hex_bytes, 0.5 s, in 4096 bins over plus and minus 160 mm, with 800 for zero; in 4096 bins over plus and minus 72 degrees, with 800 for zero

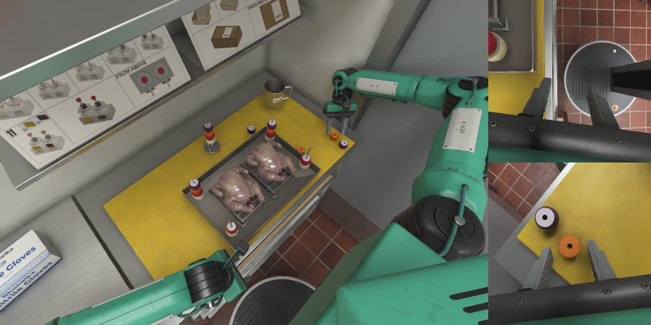R 365 809 638, 3 91 -42, -100 1 -5, 47. L -12 764 111, 36 90 24, 56 0 -83, 49. Base. Camera 856, 0 86 52, 100 0 0

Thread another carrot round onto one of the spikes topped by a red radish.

8068028BD7FB809804C428008008008008008008D6800800800
